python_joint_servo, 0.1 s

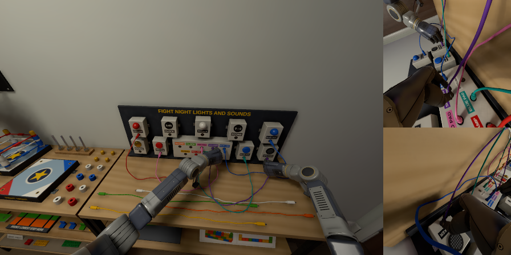R joints 50 46 -45 59 71 -53 -156, 682 -380 51, 93 -19 -32, 1 87 -50, 0, tips 16 35 124, 17 53 125, 6 45 65, -10 42 58, -22 41 52. L joints 4 42 -46 67 31 -23 -80, 683 -69 107, 94 0 -33, 1 100 0, 0, tips 15 -37 124, 17 -53 126, 6 -44 65, -10 -42 58, -22 -41 52. Torso joints 544. Base. Camera 118 5 627, 84 7 -54, 8 -100 0
right.servo_j([0.867, 0.802, -0.782, 1.026, 1.245, -0.919, -2.722])
right.gripper.move(0.000)
right.move_thumb(0.016, 0.035, 0.124)
right.move_index(0.017, 0.053, 0.125)
right.move_middle(0.006, 0.045, 0.065)
right.move_ring(-0.010, 0.042, 0.058)
right.move_little(-0.022, 0.041, 0.052)
left.servo_j([0.066, 0.731, -0.803, 1.171, 0.537, -0.409, -1.394])
left.gripper.move(0.000)
left.move_thumb(0.015, -0.037, 0.124)
left.move_index(0.017, -0.053, 0.126)
left.move_middle(0.006, -0.044, 0.065)
left.move_ring(-0.010, -0.042, 0.058)
left.move_little(-0.022, -0.041, 0.052)
torso.move(0.544)
base.move(0.000, 0.000, 0.000)

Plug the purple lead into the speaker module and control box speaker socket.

right.servo_j([0.854, 0.812, -0.778, 1.004, 1.254, -0.913, -2.732])
right.move_thumb(0.016, 0.043, 0.122)
right.move_index(0.018, 0.047, 0.123)
right.move_middle(0.006, 0.045, 0.064)
right.move_ring(-0.010, 0.041, 0.058)
right.move_little(-0.021, 0.041, 0.052)
left.servo_j([0.063, 0.743, -0.800, 1.152, 0.542, -0.398, -1.396])
left.move_thumb(0.016, -0.044, 0.122)
left.move_index(0.018, -0.045, 0.123)
left.move_ring(-0.011, -0.042, 0.058)
left.move_little(-0.021, -0.040, 0.053)
